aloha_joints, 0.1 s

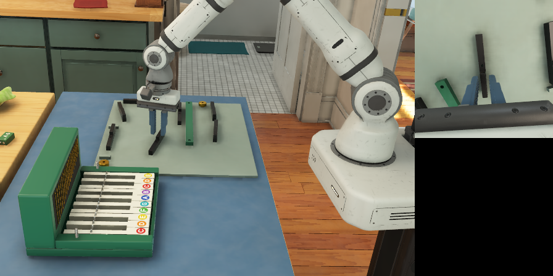R joints 22 40 99 1 41 -93, 580 -206 926, 0 1 -100, 94 -33 0, 19. Torso joints 551. Camera 647 1046 1571, -15 -87 -47, -99 14 5
[0.380, 0.697, 1.725, 0.013, 0.718, -1.619, 0.17, 0.551]

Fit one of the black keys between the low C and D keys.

[0.380, 0.712, 1.729, 0.013, 0.697, -1.620, 0.17, 0.551]
